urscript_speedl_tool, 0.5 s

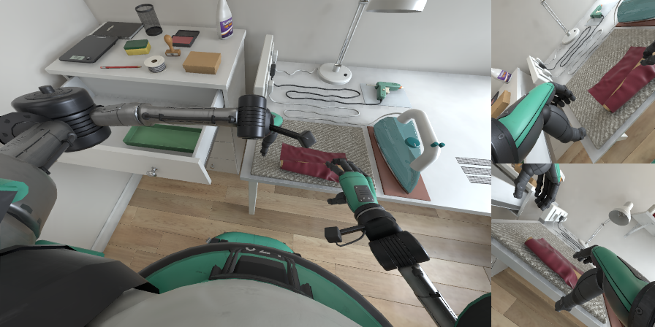R 248 464 190, -1 88 47, -1 -47 88, 96, tips 18 -9 124, 21 104 125, 4 105 125, -13 106 122, -29 105 102. L 62 404 297, -1 100 1, -43 1 -90, 61, tips 15 -9 124, 21 -84 125, 4 -85 125, -13 -85 122, -27 -87 109. Base. Camera 534, -2 87 49, 100 2 0

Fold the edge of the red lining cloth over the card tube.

speedl(in_tool([-0.051, 0.038, -0.003, 0.32, 0.00, 0.00]), a=5) # right
rq_move(121) # right
set_thumb([0.000, 0.041, 0.001]) # right
set_index([0.000, -0.041, 0.001]) # right
set_middle([0.000, -0.042, 0.000]) # right
set_ring([0.000, -0.043, 0.000]) # right
set_little([0.002, -0.029, 0.011]) # right
speedl(in_tool([0.054, -0.060, 0.029, -0.06, 0.01, 0.00]), a=5) # left
rq_move(140) # left
set_thumb([0.000, -0.012, 0.000]) # left
set_index([0.000, 0.015, 0.000]) # left
set_middle([0.000, 0.015, 0.000]) # left
set_ring([0.000, 0.015, 0.000]) # left
set_little([0.000, 0.014, 0.000]) # left
set_base([0.000, 0.000, 0.000])
